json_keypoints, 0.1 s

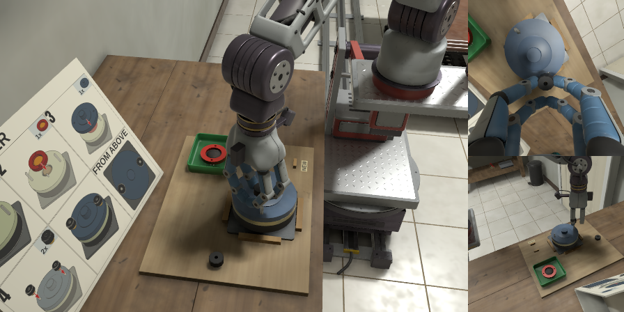R 843 -332 125, 0 1 -100, 55 83 1, 19, tips 18 -18 146, 18 17 146, -18 7 143, -18 -6 143. Base. Camera 1399 -283 720, -73 -11 -67, -15 99 0
{"arm": {"points": [842.7, -333.6, 245.2, 832.4, -348.8, 125.0, 854.0, -316.2, 125.4], "thumb": [18.4, -17.8, 146.2], "index": [18.4, 17.3, 146.2], "middle": [-18.4, 6.5, 142.7], "ring": [-18.4, -6.1, 142.7]}, "base": [0.0, 0.0, 0.000]}

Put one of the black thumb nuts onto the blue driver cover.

{"arm": {"points": [791.4, -340.1, 244.2, 781.7, -347.5, 124.2, 800.0, -330.9, 124.2], "thumb": [18.3, -6.3, 142.1], "index": [18.4, 0.3, 139.9], "middle": [-18.4, 2.1, 140.9], "ring": [-18.4, -1.7, 140.7]}}
